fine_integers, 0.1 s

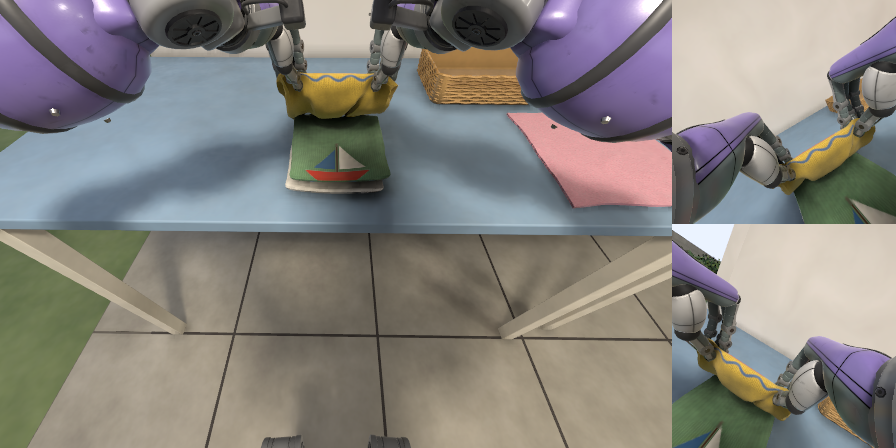R 626 -62 158, 38 18 -91, 91 10 40, 1, tips 16 34 125, 22 50 126, 2 50 124, -13 47 121. L 625 59 158, 38 -18 -91, -91 9 -40, 2, tips 16 -35 125, 22 -52 126, 5 -53 126, -13 -48 122. Base. Head 0 52. Camera 207 0 325, 62 0 -79, 0 -100 0
62591,-6201,15813,19121,21949,5954,60,1565,3438,12451,2176,5032,12568,174,4963,12445,-1263,4732,12138,62522,5905,15828,-19189,21901,-5932,198,1636,-3543,12501,2235,-5206,12620,520,-5276,12587,-1273,-4785,12183,0,0,0,-10,9072

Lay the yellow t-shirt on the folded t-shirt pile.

60984,-6216,15158,19052,21892,6012,0,1953,7109,10667,1860,2708,11423,434,4147,12007,-1259,4715,12130,60950,6028,15189,-19119,21858,-6003,0,1932,-7301,10683,1799,-2783,11412,479,-4188,11960,-1233,-4719,12202,4,17,0,-8,9075
